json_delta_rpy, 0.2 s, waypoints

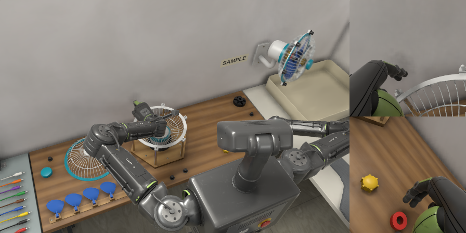R 369 -321 36, 0 0 -100, 94 34 0, 51, tips 15 14 124, 23 80 125, 6 80 125, -10 40 66, -21 39 59. L 613 87 133, 45 -10 -89, -88 -21 -43, 96, tips 9 30 114, 21 -105 124, 4 -106 125, -10 -43 56, -22 -42 51. Base. Camera -281 402 1222, 58 -31 -76, -41 -91 6

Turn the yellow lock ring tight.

{"right": {"position": {"x": -0.1, "y": -1.2, "z": 0.1}, "rotation": {"roll": 0.2, "pitch": -0.1, "yaw": -0.4}, "thumb": {"thumb_x": 0.1, "thumb_y": -0.1, "thumb_z": 0.0}, "index": {"index_x": 0.0, "index_y": 0.6, "index_z": 0.1}, "middle": {"middle_x": 0.0, "middle_y": 0.4, "middle_z": 0.0}, "ring": {"ring_x": -0.1, "ring_y": 0.3, "ring_z": -0.4}, "little": {"little_x": 0.2, "little_y": -0.1, "little_z": -0.1}}, "left": {"position": {"x": -9.9, "y": -49.0, "z": 6.1}, "rotation": {"roll": 9.0, "pitch": -2.1, "yaw": -0.4}, "thumb": {"thumb_x": 10.8, "thumb_y": 0.7, "thumb_z": 0.1}, "index": {"index_x": 0.0, "index_y": -1.0, "index_z": 0.0}, "middle": {"middle_x": 0.4, "middle_y": 0.8, "middle_z": 0.0}, "ring": {"ring_x": -0.1, "ring_y": -0.2, "ring_z": -0.1}, "little": {"little_x": 1.0, "little_y": 1.7, "little_z": 1.6}}, "base": {"forward": 0.2, "left": -0.9, "turn_left": 0.0}}
